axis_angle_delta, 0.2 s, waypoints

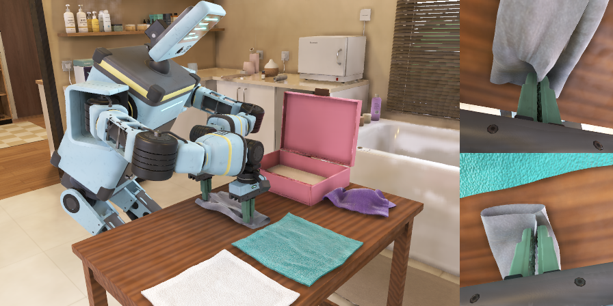R 492 -192 743, -1 -1 -100, -49 -87 1, 6. L 316 -74 743, -1 0 -100, -49 -87 0, 2. Base. Camera 754 -1196 1287, -28 91 -31, 96 29 -3

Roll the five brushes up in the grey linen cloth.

right position: 0.0 -0.2 0.0; gripper: 0.1
left position: 0.0 -0.1 0.0; gripper: 0.0
base: 0.0 0.0 0.0
